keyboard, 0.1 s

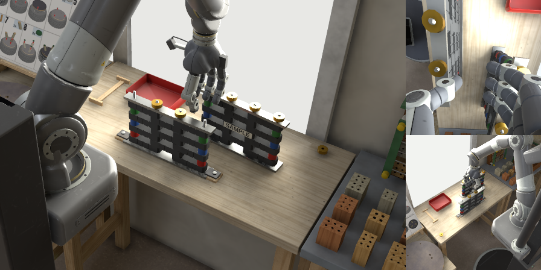R 49 952 1308, 0 100 -1, 50 1 86, 39, tips 0 -32 176, 30 30 178, 0 31 178, -30 31 178. Base. Camera 1975, 4 63 77, 100 -6 0

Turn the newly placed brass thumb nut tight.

> a11 s11
